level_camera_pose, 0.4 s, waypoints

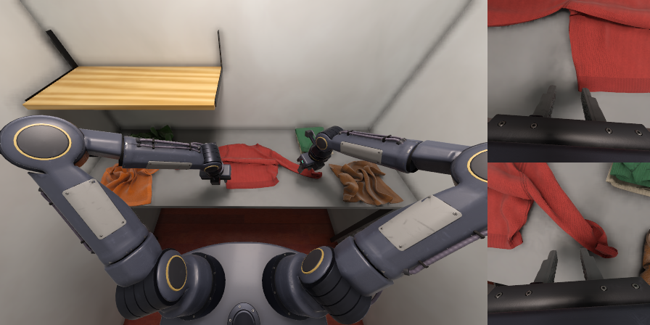R 270 586 420, -4 98 17, 94 -2 34, 37. L -103 595 369, 1 97 25, 100 -1 -1, 41. Base. Head 0 52. Camera 1468, 0 79 61, 100 0 0
R567646355496598517594498534037 L474649342501597525600499499041 B500500500 E500500

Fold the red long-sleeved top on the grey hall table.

R552648347498597524599499511037 E501499
